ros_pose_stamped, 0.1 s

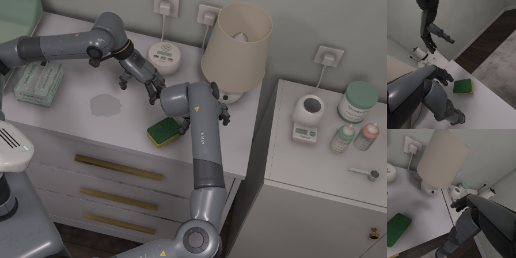R 605 35 207, 0 0 -100, 100 0 0, 96, tips 17 -13 122, 29 106 124, 6 107 125, -18 107 121. L 524 230 166, -1 0 -100, -57 82 0, 79, tips 17 1 123, 28 -94 125, 6 -95 125, -17 -95 121. Camera 36 -552 1410, 37 40 -84, 83 -54 11
right_pose: {position: {x: 0.6047, y: 0.0352, z: 0.2068}, orientation: {x: 0.707, y: 0.708, z: 0.000, w: 0.000}}
right_gripper: {position: 0.0960}
right_thumb: {thumb_x: 0.0168, thumb_y: -0.0127, thumb_z: 0.1219}
right_index: {index_x: 0.0291, index_y: 0.1059, index_z: 0.1235}
right_middle: {middle_x: 0.0056, middle_y: 0.1070, middle_z: 0.1246}
right_ring: {ring_x: -0.0180, ring_y: 0.1068, ring_z: 0.1211}
left_pose: {position: {x: 0.5241, y: 0.2302, z: 0.1660}, orientation: {x: 0.299, y: -0.954, z: -0.001, w: 0.002}}
left_gripper: {position: 0.0794}
left_thumb: {thumb_x: 0.0169, thumb_y: 0.0015, thumb_z: 0.1233}
left_index: {index_x: 0.0279, index_y: -0.0941, index_z: 0.1252}
left_middle: {middle_x: 0.0056, middle_y: -0.0948, middle_z: 0.1247}
left_ring: {ring_x: -0.0169, ring_y: -0.0950, ring_z: 0.1211}

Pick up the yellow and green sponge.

right_pose: {position: {x: 0.6048, y: 0.0350, z: 0.2067}, orientation: {x: 0.707, y: 0.708, z: 0.000, w: 0.000}}
left_pose: {position: {x: 0.5446, y: 0.1959, z: 0.1511}, orientation: {x: 0.223, y: -0.975, z: 0.002, w: 0.000}}
left_thumb: {thumb_x: 0.0163, thumb_y: 0.0019, thumb_z: 0.1235}
left_index: {index_x: 0.0282, index_y: -0.0943, index_z: 0.1252}
left_middle: {middle_x: 0.0056, middle_y: -0.0950, middle_z: 0.1247}
left_ring: {ring_x: -0.0164, ring_y: -0.0948, ring_z: 0.1211}
